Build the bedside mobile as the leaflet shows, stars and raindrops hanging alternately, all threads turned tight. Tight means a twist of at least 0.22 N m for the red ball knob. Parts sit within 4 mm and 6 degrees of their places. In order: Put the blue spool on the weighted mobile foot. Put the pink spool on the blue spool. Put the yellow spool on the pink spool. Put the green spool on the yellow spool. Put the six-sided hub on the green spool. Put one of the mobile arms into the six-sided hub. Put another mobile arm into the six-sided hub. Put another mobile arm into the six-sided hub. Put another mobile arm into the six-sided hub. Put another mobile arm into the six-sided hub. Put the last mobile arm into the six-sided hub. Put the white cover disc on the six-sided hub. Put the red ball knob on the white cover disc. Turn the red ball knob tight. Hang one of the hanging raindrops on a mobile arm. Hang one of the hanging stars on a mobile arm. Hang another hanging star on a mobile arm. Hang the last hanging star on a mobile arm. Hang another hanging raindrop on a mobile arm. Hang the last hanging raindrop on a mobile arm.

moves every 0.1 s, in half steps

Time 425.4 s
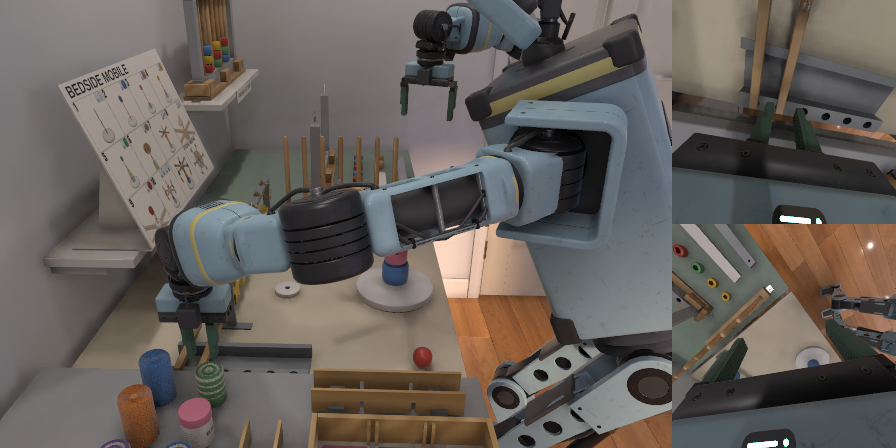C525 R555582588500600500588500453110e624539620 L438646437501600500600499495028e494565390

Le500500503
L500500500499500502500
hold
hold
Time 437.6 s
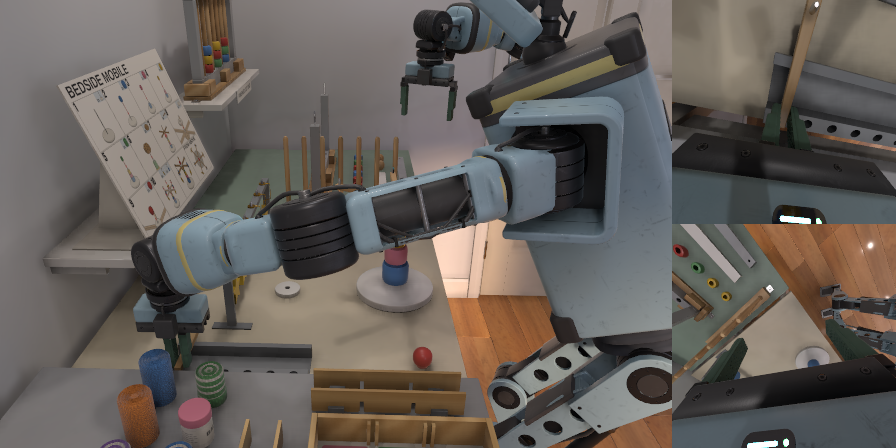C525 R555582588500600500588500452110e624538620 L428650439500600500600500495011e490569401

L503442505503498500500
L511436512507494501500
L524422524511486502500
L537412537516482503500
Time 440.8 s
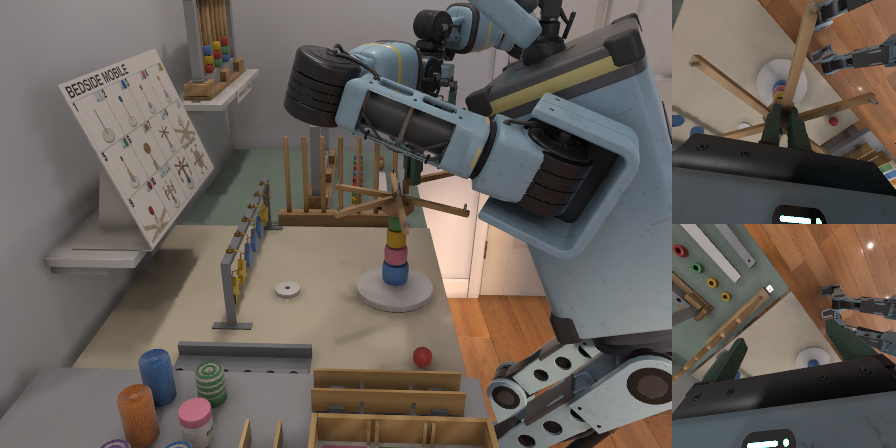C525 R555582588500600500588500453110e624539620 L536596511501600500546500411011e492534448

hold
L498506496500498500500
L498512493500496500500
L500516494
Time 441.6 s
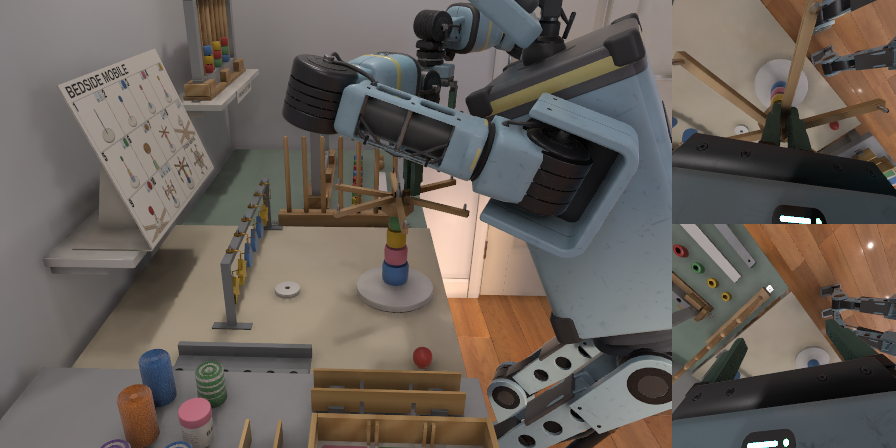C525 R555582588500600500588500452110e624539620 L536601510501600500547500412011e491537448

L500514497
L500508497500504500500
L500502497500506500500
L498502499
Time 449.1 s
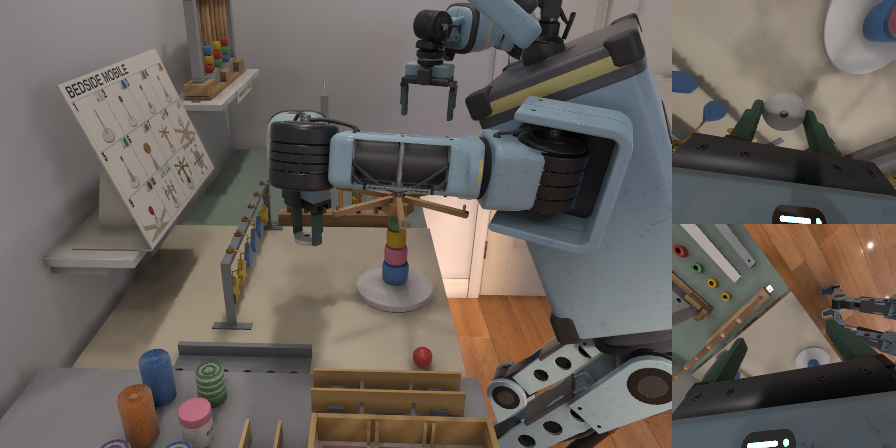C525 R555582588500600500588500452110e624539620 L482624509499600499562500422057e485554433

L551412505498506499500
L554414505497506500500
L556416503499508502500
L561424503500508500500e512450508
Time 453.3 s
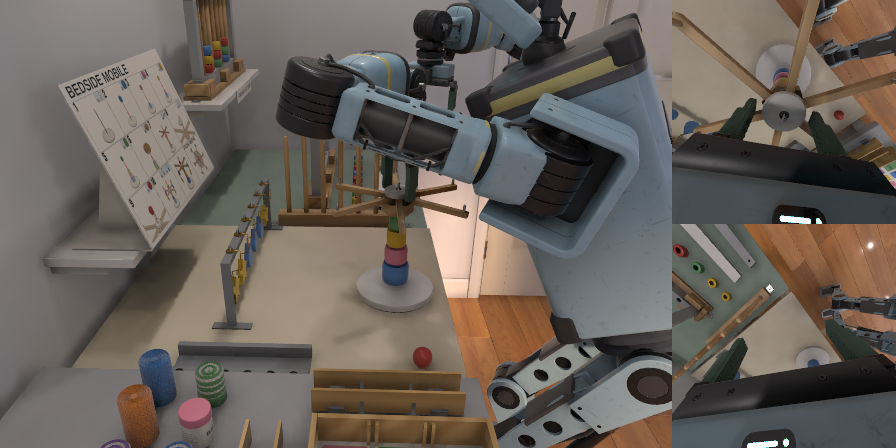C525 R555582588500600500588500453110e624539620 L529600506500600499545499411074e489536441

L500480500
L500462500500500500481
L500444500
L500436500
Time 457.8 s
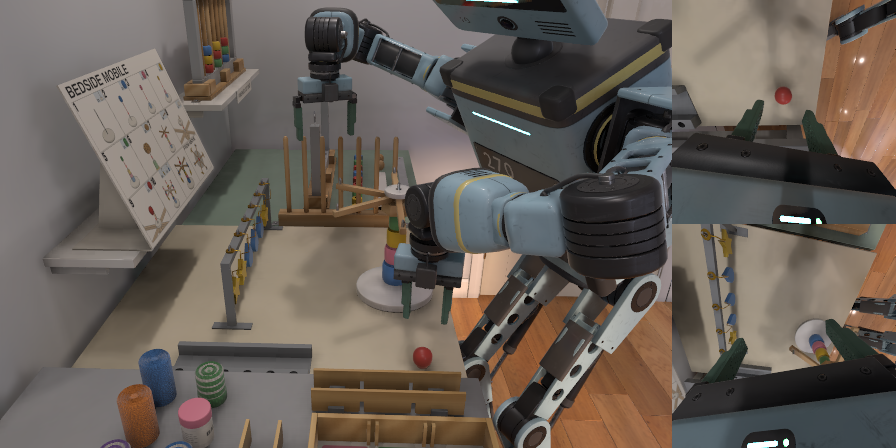C525 R491582546500600500594500534110e513539619 L535634447500600500596500471055e570558382

L502578483500502500500e505542497
L501556490e503530500
L501528496e500514500
L500506500
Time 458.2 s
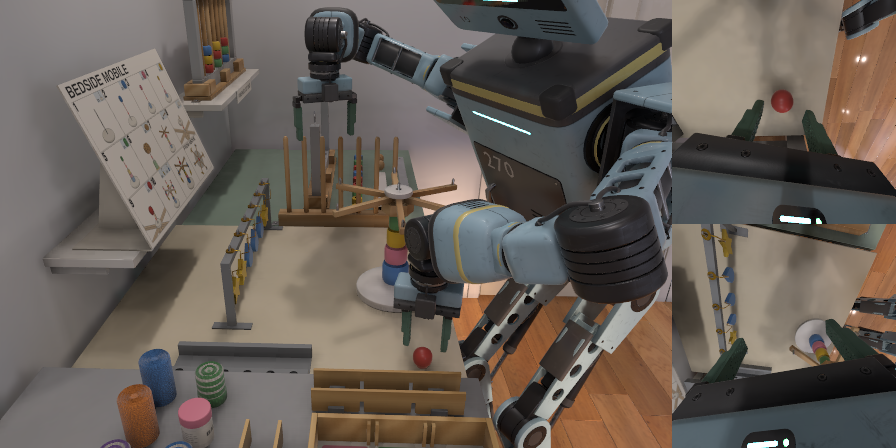C525 R491582546500600500594500534110e513539619 L535647444500600500595500470055e571565382

hold
hold
hold
hold
L498516506
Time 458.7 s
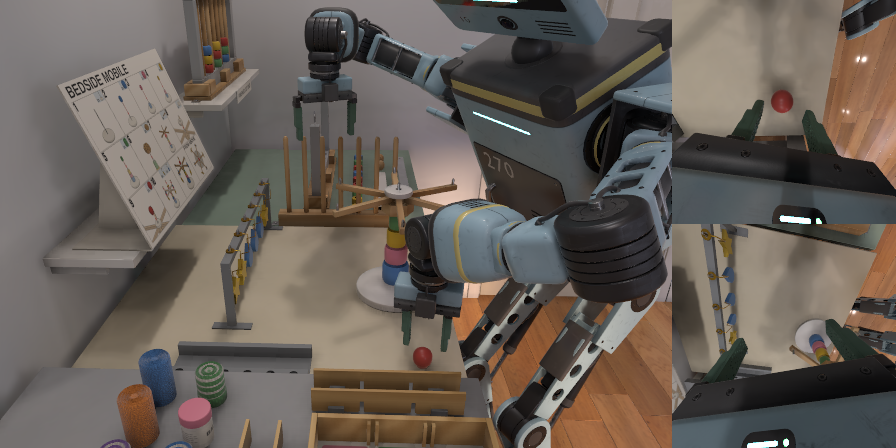C525 R491582546500600500594500534110e513539619 L535647445500600500595500470055e571565382

L495532509500502500500
L498538506
L499536504
L499530502
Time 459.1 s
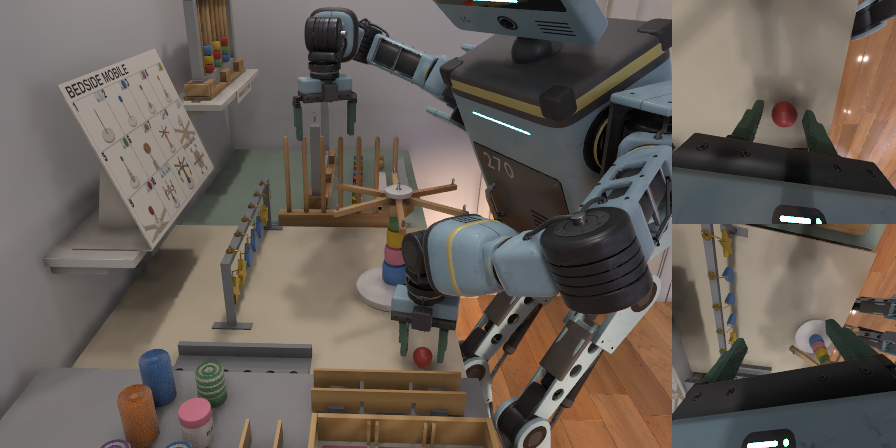C525 R491582546500600500594500534110e513539619 L535655446500600500595499469055e569570384

L500524500502500501460
L500516500502500501460
L500508500500500500460
L500502500500500500466
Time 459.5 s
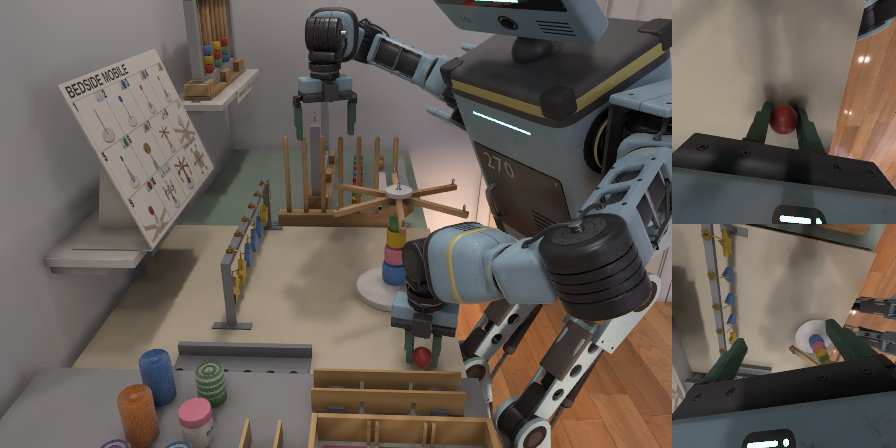C525 R491582546500600500594500534110e513539619 L535658446500600500595500469034e569572384

hold
hold
L500480500e498482499
L502454504
L507430514502498501500
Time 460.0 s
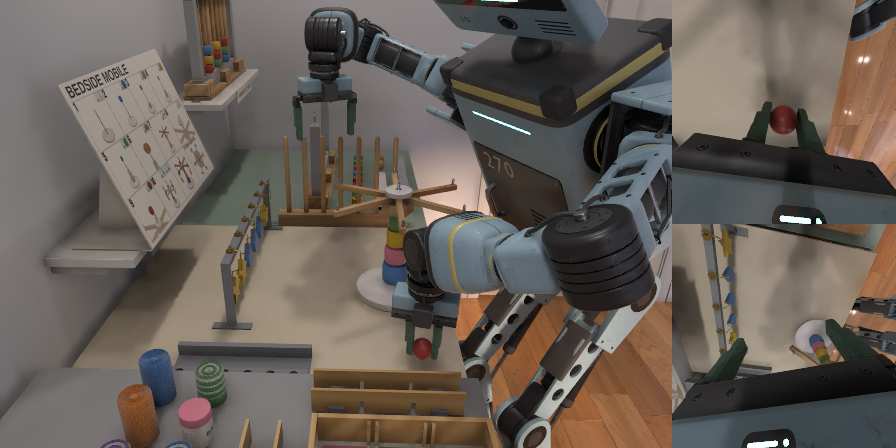C525 R491582546500600500594500534110e513539619 L535651447500600500595500469034e569569383

L513416525506496502500
L517408536507494504500e503456497
L520410541507494504500e498450499
L520412547507496504500
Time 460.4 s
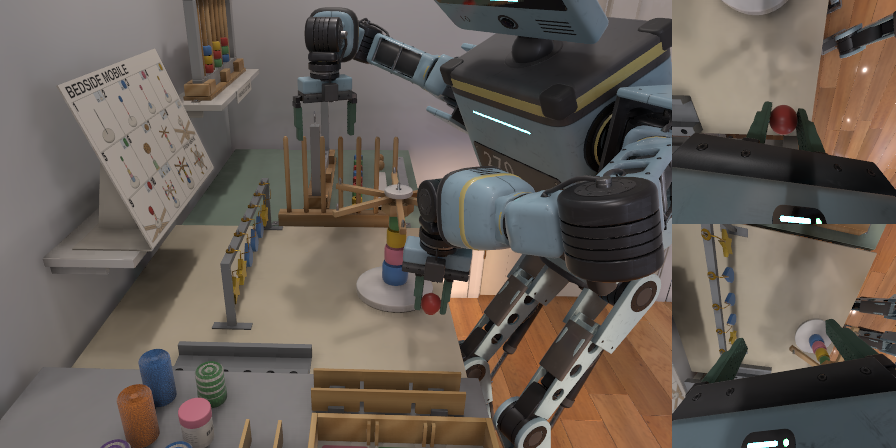C525 R491582546500600500594500534110e513539619 L539632455496600506596505473034e570559382

L519416551507496501500
L515420556
L512426563
L506428569498502499500e451452553
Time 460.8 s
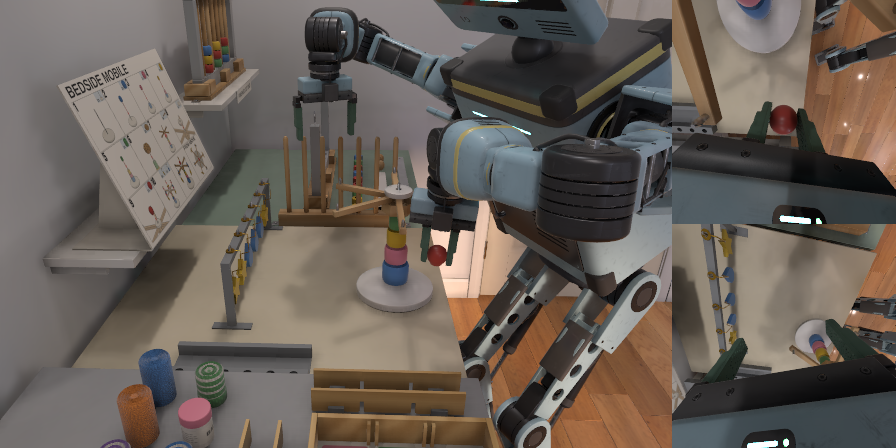C525 R491582546500600500594500534110e513539619 L542614468496600508597506475034e564550387

L500432574e451444563
L493434576497502497500e448452572
L489436577497502497500e454456577
L484442579497502497500
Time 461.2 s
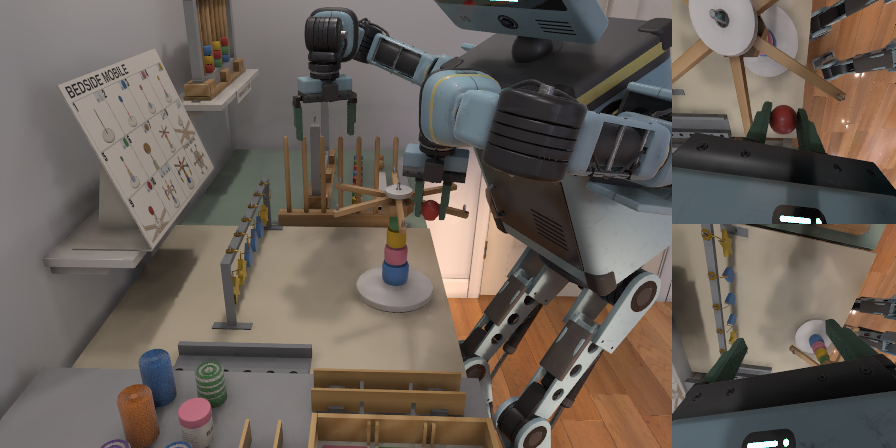C525 R491582546500600500594500534110e513539619 L540600484498600505596504473034e553539403

L480446581496502499500
L478450584496504499500
L476458585
L472474584498502499500
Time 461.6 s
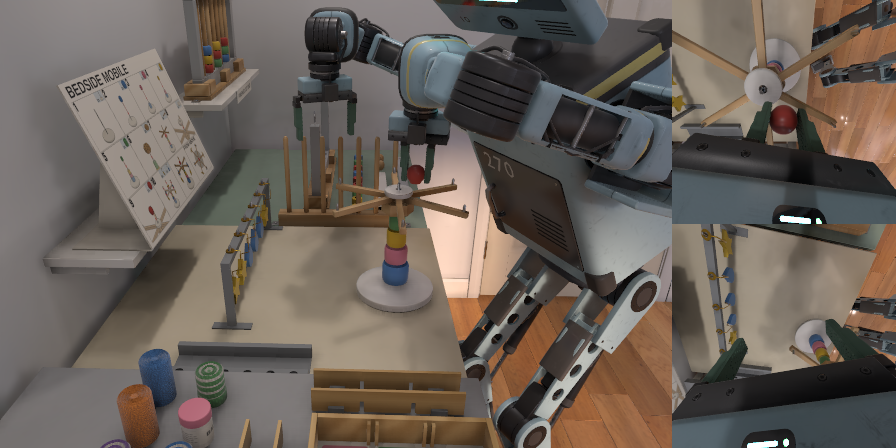C525 R491582546500600500594500534110e513539619 L535590503499600502596502471034e546532422

L470488577496502499500
L473498561
L479506543
L490506521500500500500
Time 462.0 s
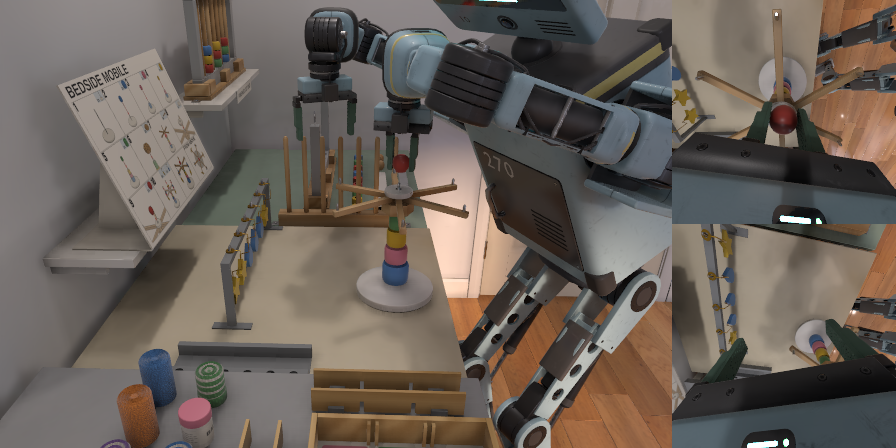C525 R491582547500600500594500534110e513539619 L530590515500600500595500470034e542532438

hold
L498500499
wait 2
L500500500
L502502501
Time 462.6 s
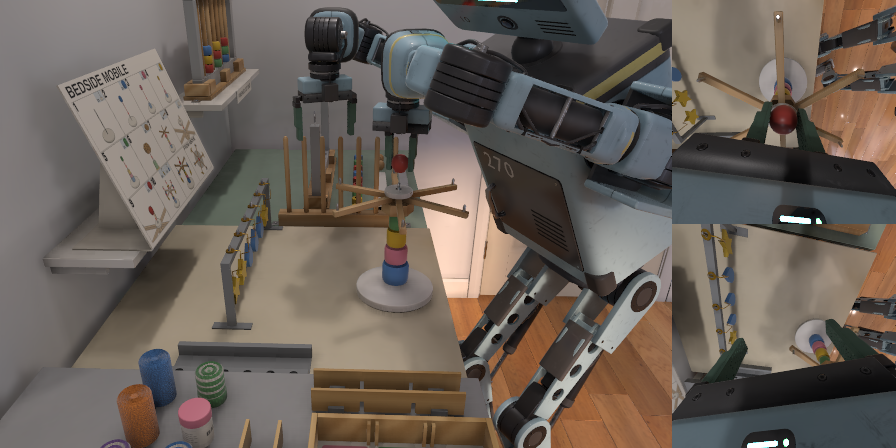C525 R491582546500600500594500534110e513539619 L530590515500600500595500470034e542532439

L503506503500502500500
L503508503
hold
hold
hold
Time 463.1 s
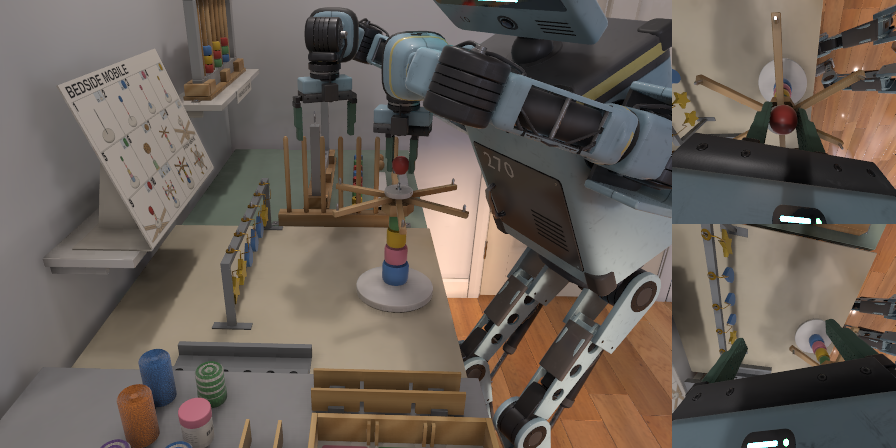C525 R491582546500600500594500534110e513539619 L531591516500600500595500469034e542533439

L497500485
L495500469
L493500465
L493502468
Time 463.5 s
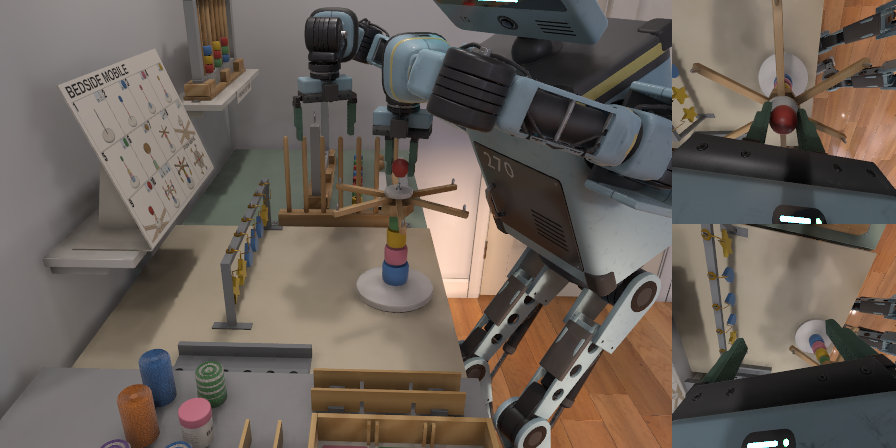C525 R491582546500600500594500534110e513539619 L530591510500600500595500469034e542533434

L497506479
L499512489
L498514496
L498514499
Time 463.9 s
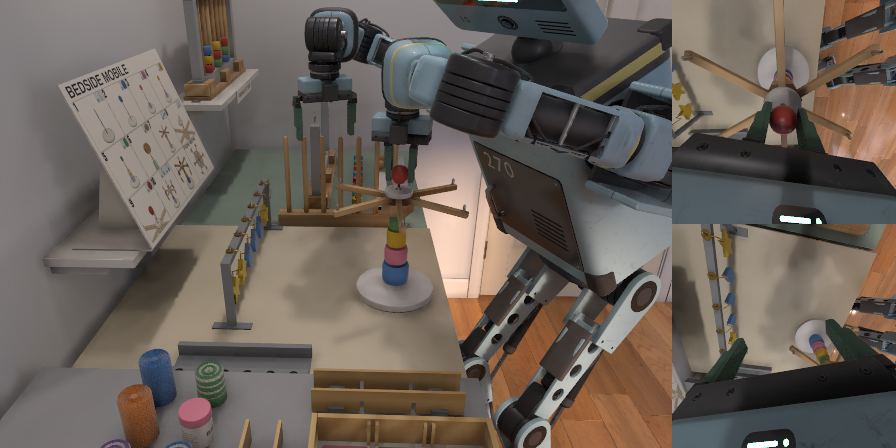C525 R491582546500600500594500534110e513539619 L529593507500600500595500469034e543534431

L500514500
L502514501
hold
L500502500
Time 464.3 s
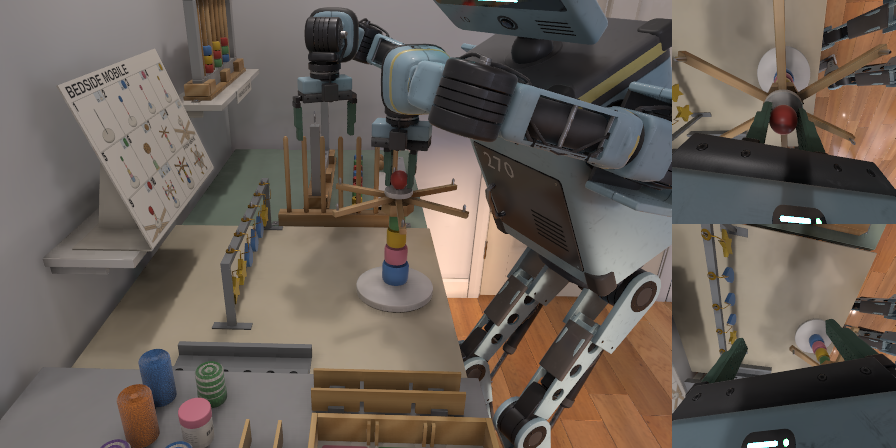C525 R491582546500600500594500534110e513539619 L529596507500600500595500469034e542535431

hold
hold
L503500500501532498500
L503500500501568498500
L503500500500590500500
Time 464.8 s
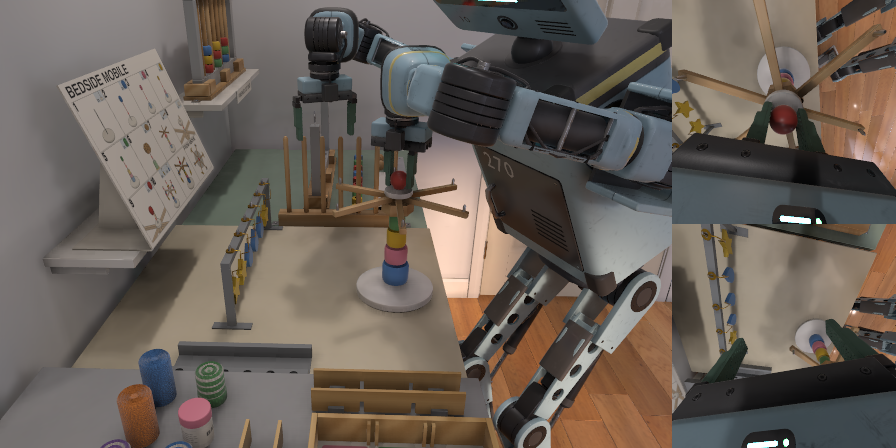C525 R491582546500600500594500534110e513539619 L529596507500600501589500454034e542537431

L503500497502602501500
L503500497502606501500
L501500498502606501500
L501500498502606501500
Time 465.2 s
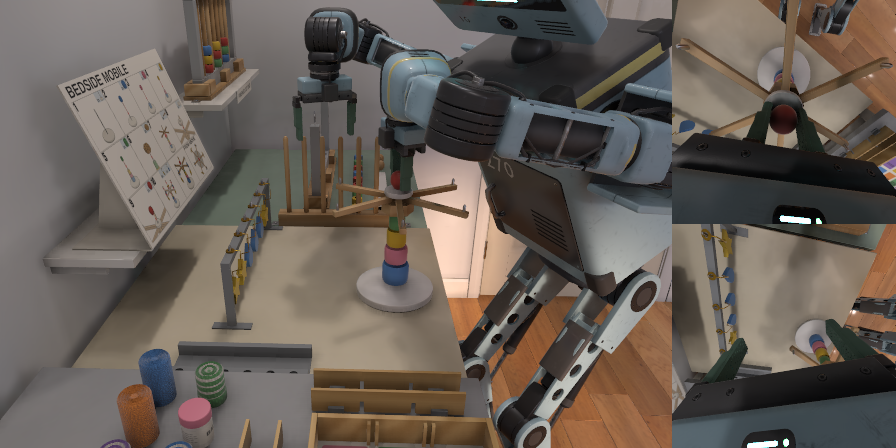C525 R491582546500600500594500534110e513539619 L530596507500600500522500403033e541542430

L500500497502606501500
L500500497502606501500
L498500499502606501500
L498500499502606501500
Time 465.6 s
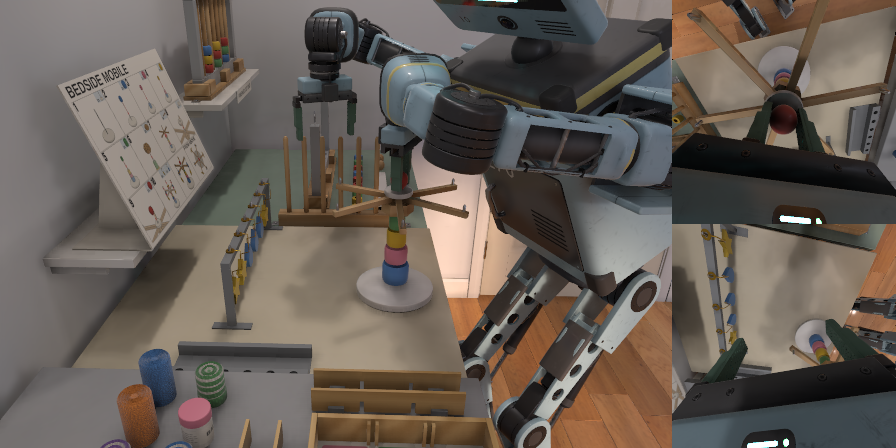C525 R491582546500600500594500534110e513539619 L529596506500600500445500416033e540546430

L498500499502606501500
L498500499500606500500
L497500500500606500500
L499500502500606500500
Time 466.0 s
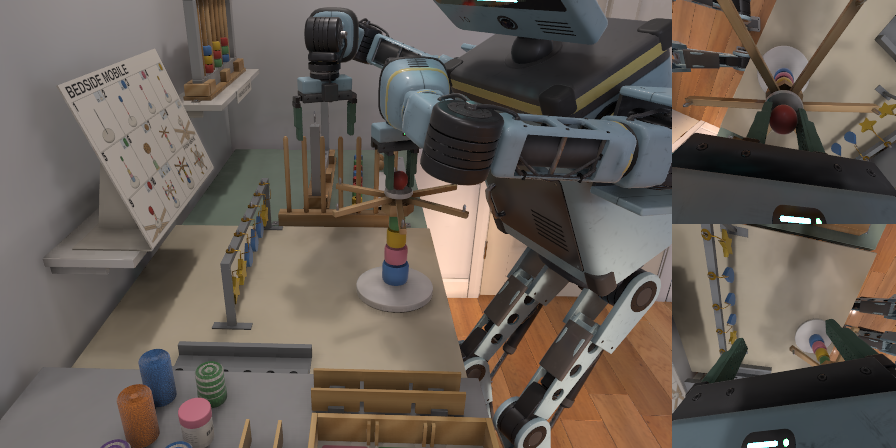C525 R491582546500600500594500534110e513539619 L529596506500600500402500481033e539550430

L499500502500606500500
L499500502501606498500e500506497
L499500502500608500500
L500500503502608501500
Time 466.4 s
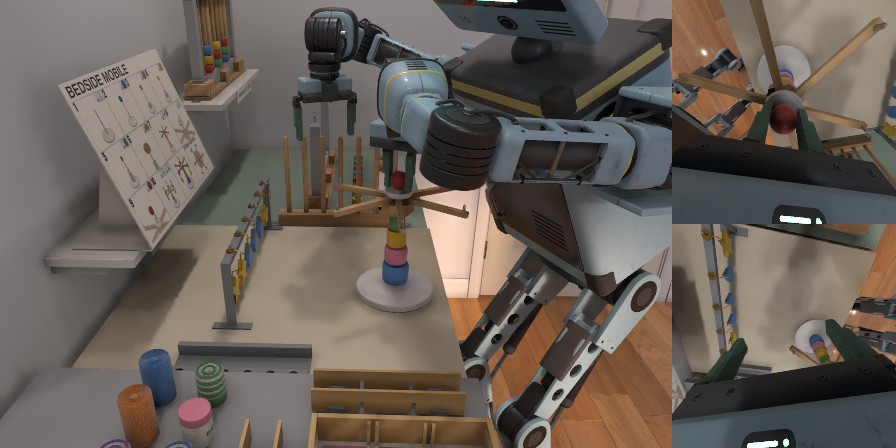C525 R491582546500600500594500534110e513539619 L528596506500600500419500558033e539552430

L500500503500606500500
L500500503500606500500
L502500504500606500500
L502500504500606500500e499502504
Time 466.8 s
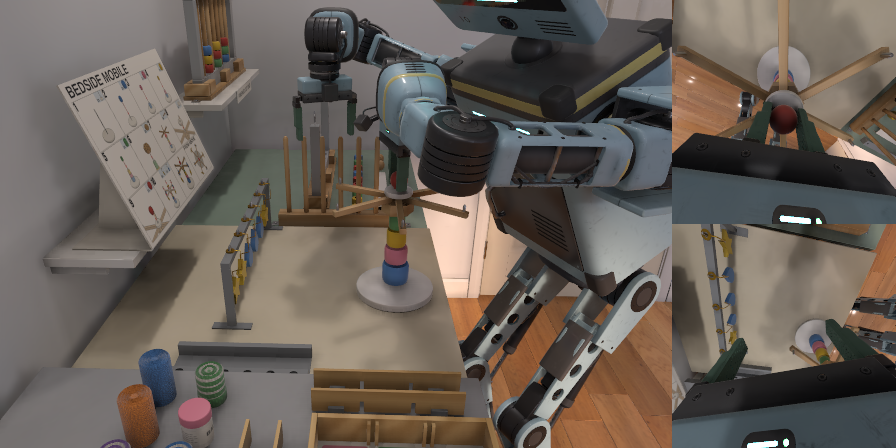C525 R491582546500600500594500534110e513539619 L528596506500600500485500599033e539554431

L502500504501606498500e502480501
L503500503500606500500
L503500503502606501500
L503498503501608498500
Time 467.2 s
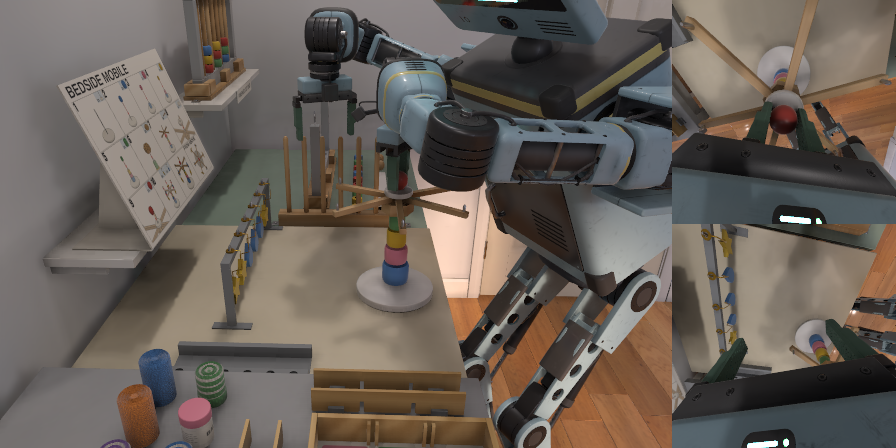C525 R491582546500600500594500534110e513539619 L528596507500600500561500579033e539552431

L504498501500604500500
L504498501500584500500
L503498500501560498500
L503498500501532498500
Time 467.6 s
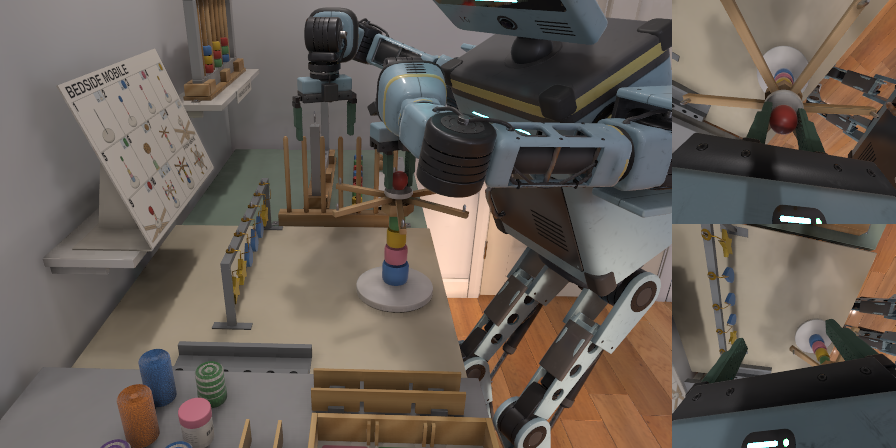C525 R491582546500600500594500534110e513539619 L529596507500600500596500527033e538555431

L503498500500510500500
hold
hold
L503498500500500500511
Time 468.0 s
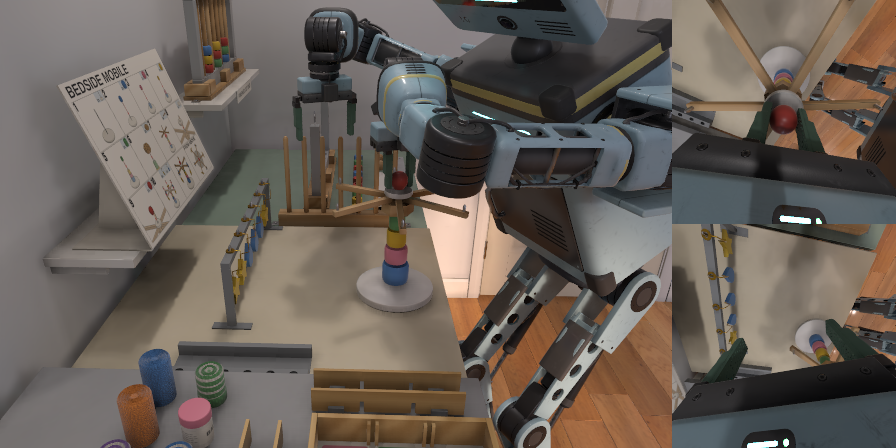C525 R491582546500600500594500534110e513539619 L529596507500600500597500522033e538555431

hold
hold
L500500500
L498502499500480500500
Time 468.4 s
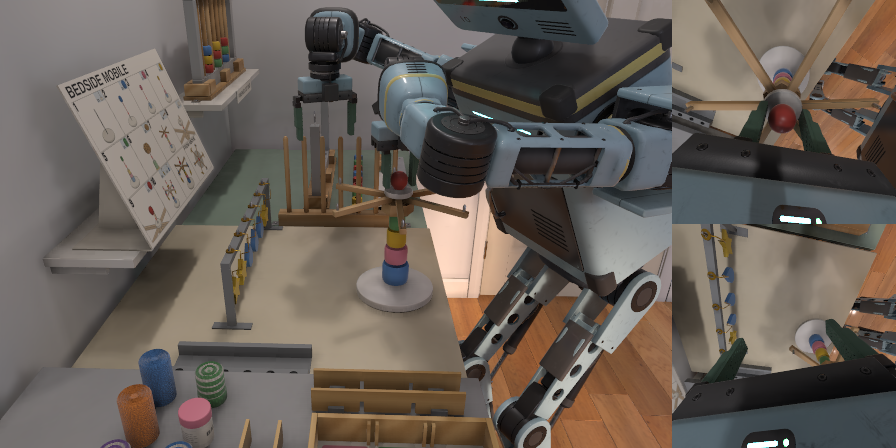C525 R491582546500600500594500534110e513539619 L529596507500600500597500524044e539555432

L498502499500448500500
L500500497500420500500e502486494
L501500498501402498500
L500500500501392498500
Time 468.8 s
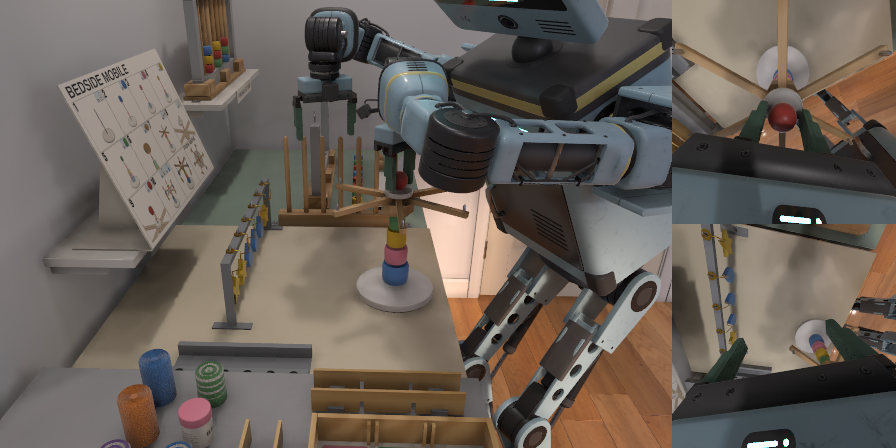C525 R491582546500600500594500534110e513539619 L529596507500600501564499577044e539553431

L498502499498390499500
L500500497498392499500
L501500498500392500500
L501500498500390500500
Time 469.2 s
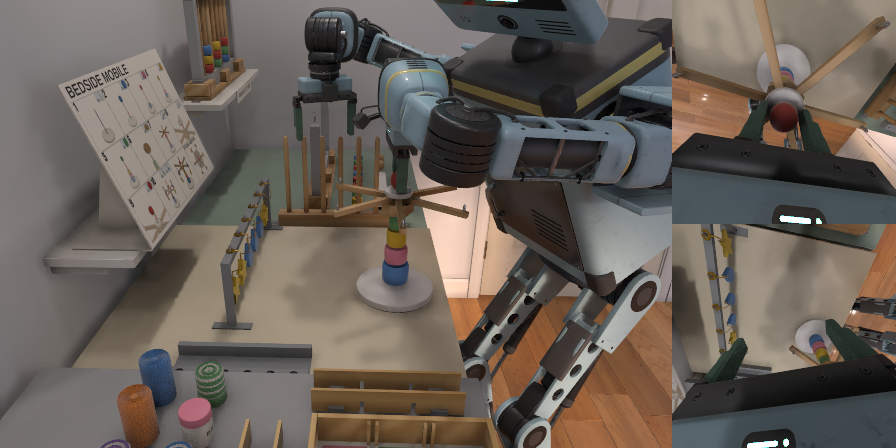C525 R491582546500600500594500534110e513539619 L529596507500600500486500599044e539551430

L500500500500390500500e503484497
L500500500500392500500
L500500500500392500500
L500500500501390498500
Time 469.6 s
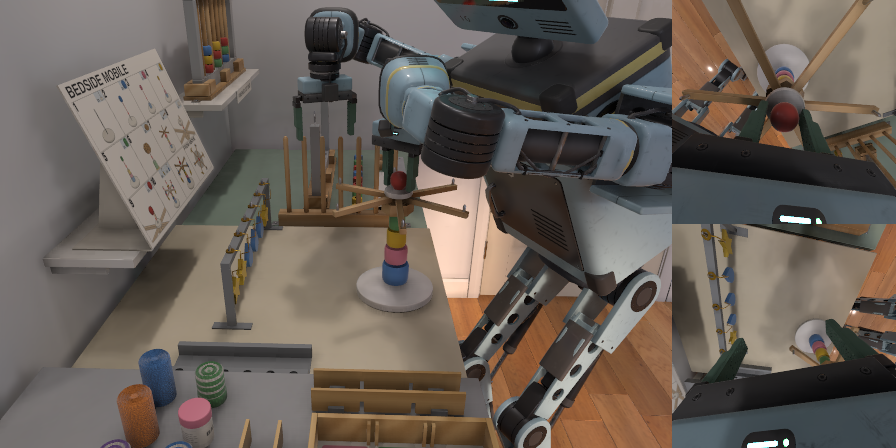C525 R491582546500600500594500534110e513539619 L529596507500600500418500557044e540547430

L500500500501390498500e504478498
L500500500500392500500
L498498499500392500500
L500498500500390500500
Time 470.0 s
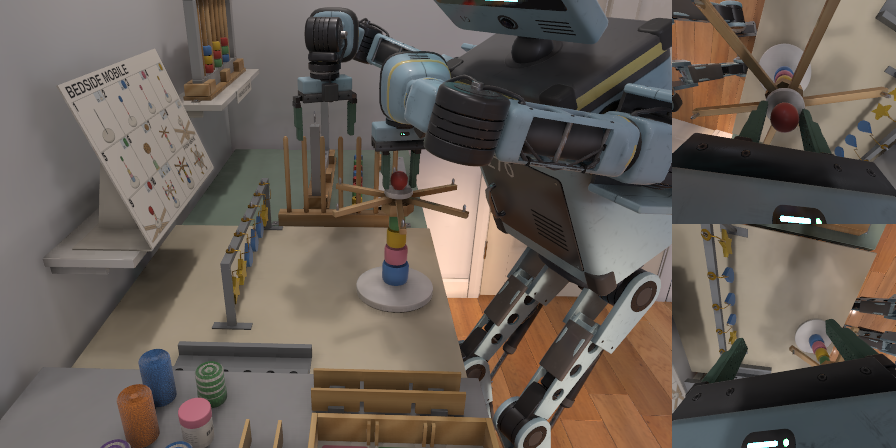C525 R491582546500600500594500534110e513539619 L529596507500600501402500478044e540543430

L500500500498390499500
L500502500498392499500
L500500500500392500500
L500500500500390500500
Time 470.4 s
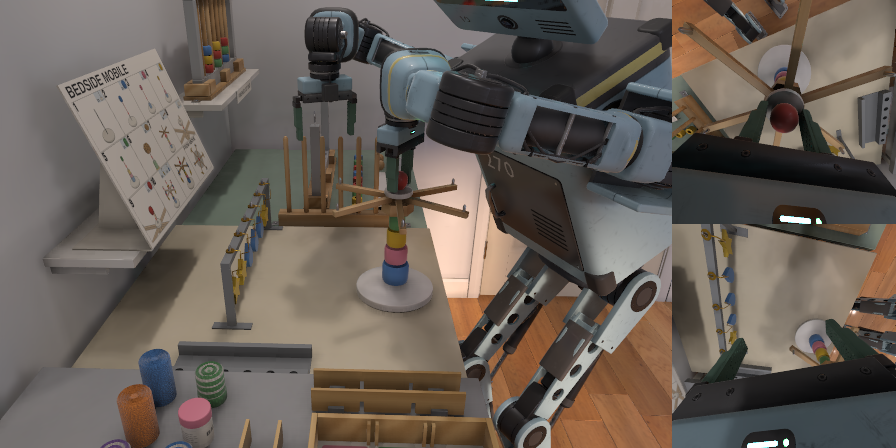C525 R491582546500600500594500534110e513539619 L529596507500600500450500413044e541539430

L500500500500390500500e508470499
L500498500500392500500
L500498500500392500500
L500500500501390498500
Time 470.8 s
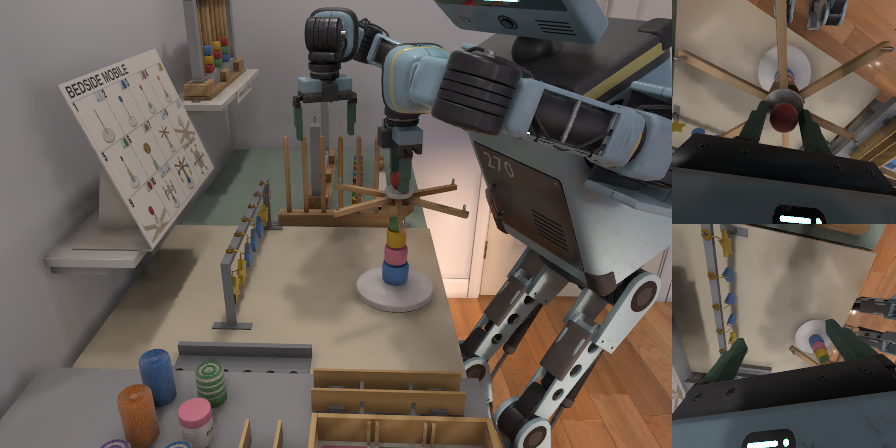C525 R491582546500600500594500534110e513539619 L529596507500600500520501402044e543533431

L500500500500390500500
L500500500498392499500
L500500500501392498500
L500500500500404500500
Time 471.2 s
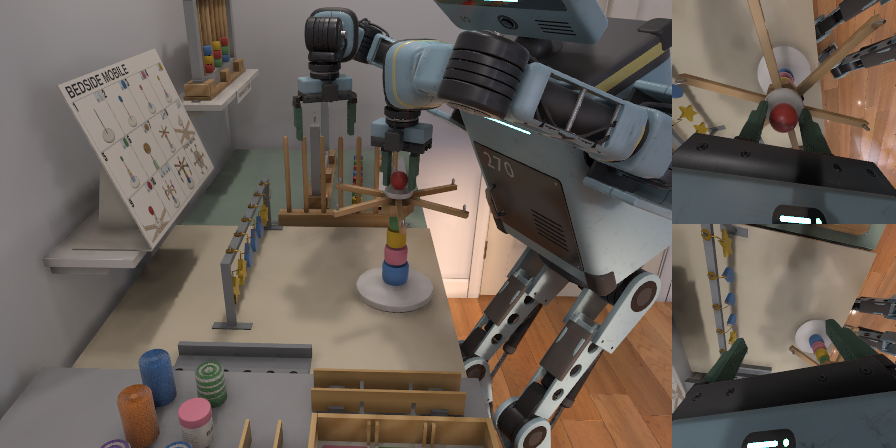C525 R491582546500600500594500534110e513539619 L529596507500600501590501457044e545528432

L500500500500426500500
L500500500500452500500
L500500500500476500500
L500500500500492500460
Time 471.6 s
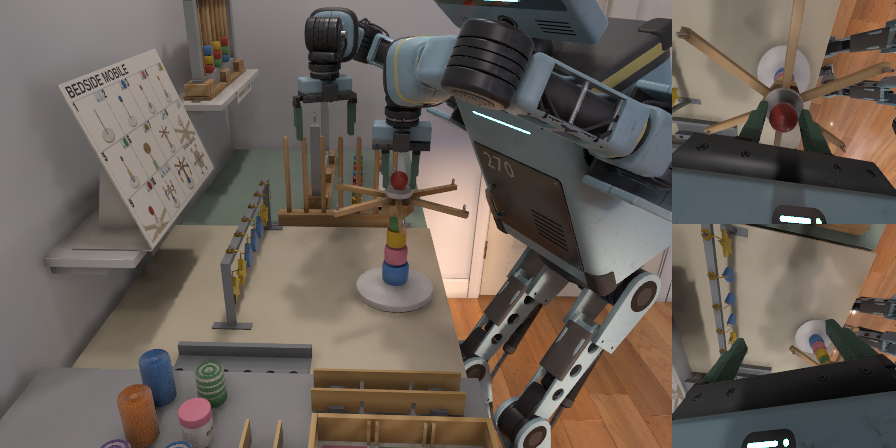C525 R491582546500600500594500534110e513539619 L529596507500600501599501487044e546525433

L500500500500498500460
L500500500500498500460
L500500500501498498490
L500500500500500500490
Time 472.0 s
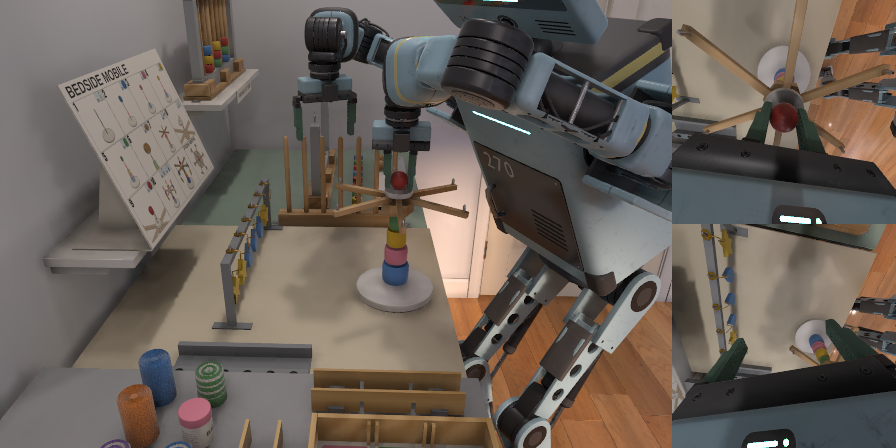C525 R491582546500600500594500534110e513539619 L529596507499600501599501488034e546525432

L500500500500500500490
hold
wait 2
L500500500500534500500
L500500500500570500500
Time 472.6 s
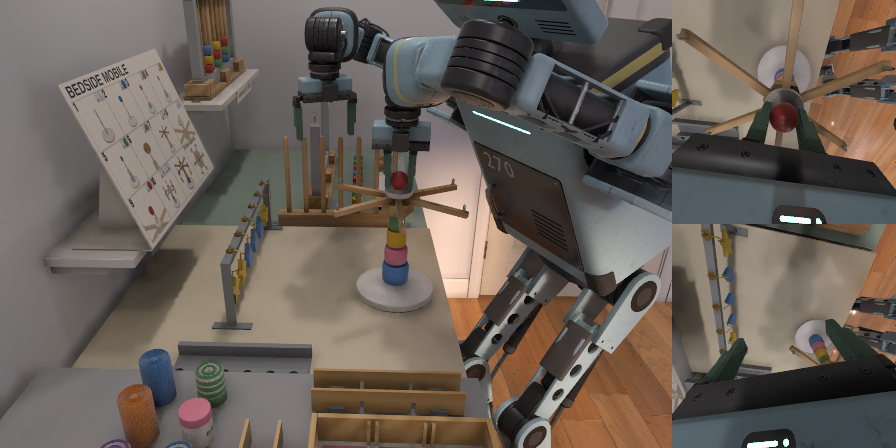C525 R491582546500600500594500534110e513539619 L529596507500600501598500478034e546525432

L500500500500592500500
L500500500500604500500
L500500500500608500500e493522496
L500500500500608500500
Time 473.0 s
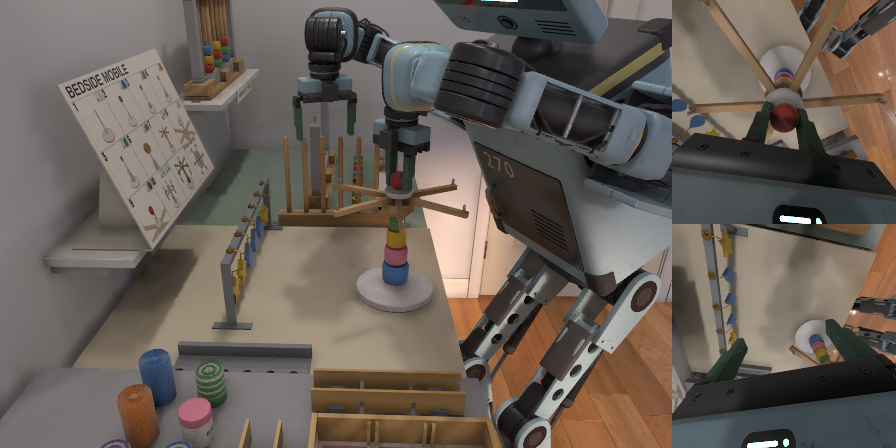C525 R491582546500600500594500534110e513539619 L529596507500600501564500423034e544531431

L500500500500608500500
L500500500502608501500
L500500500502610501500
L500500500502610501500
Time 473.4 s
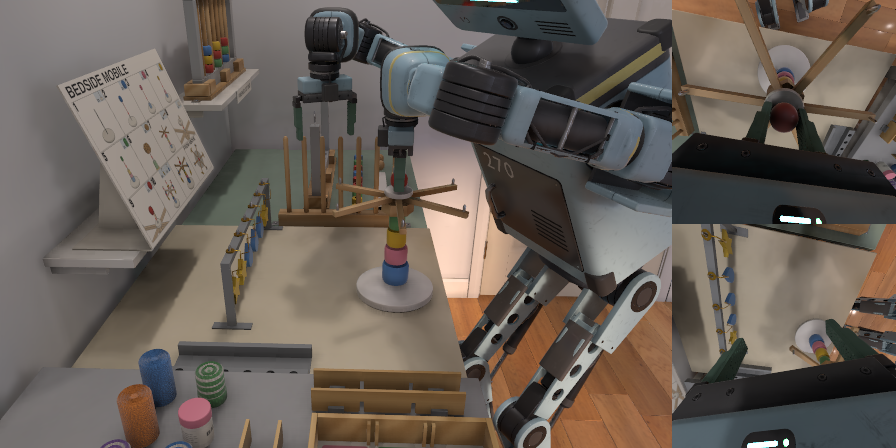C525 R491582546500600500594500534110e513539619 L529596507500600500477500403034e542537430

L500500500502608501500
L502500501502608501500
L502500501500608500500
L502500501500608500500e497512500
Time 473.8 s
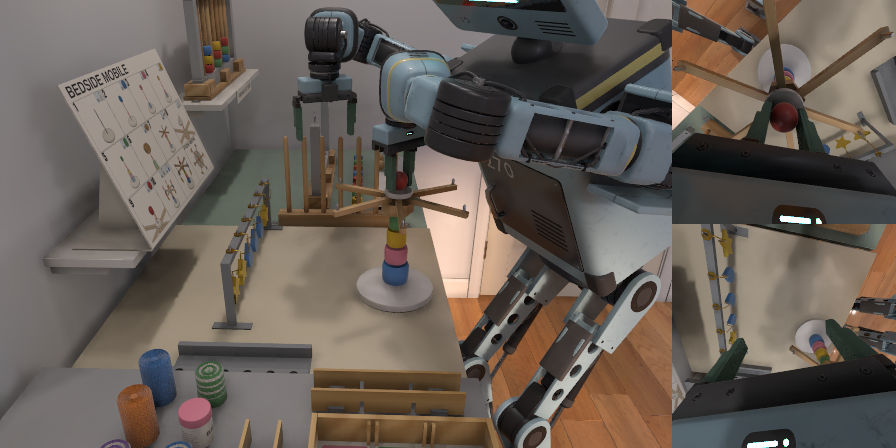C525 R491582546500600500594500534110e513539619 L529596507500600500413500450034e541542430

L502500501500610500500
L500500500500610500500
L502500501502608501500
L502500501502608501500
